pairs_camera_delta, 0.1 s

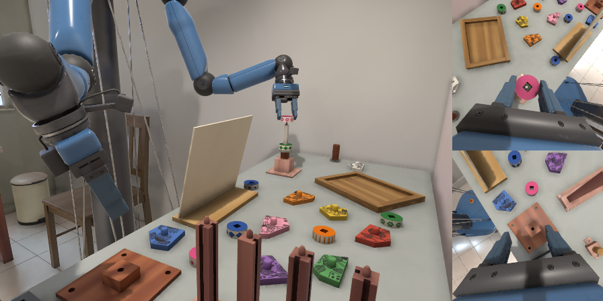R -187 79 463, 30 85 44, 58 20 -79, 70. L 221 -127 1042, 0 93 -36, -100 -1 -1, 46. Base. Camera 346, 0 -97 -24

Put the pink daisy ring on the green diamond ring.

R: position x=+0 y=+0 z=+0 | L: position x=+0 y=+15 z=+4 rotation rx=+0.1 ry=+0.0 rz=-0.2 grip=-10
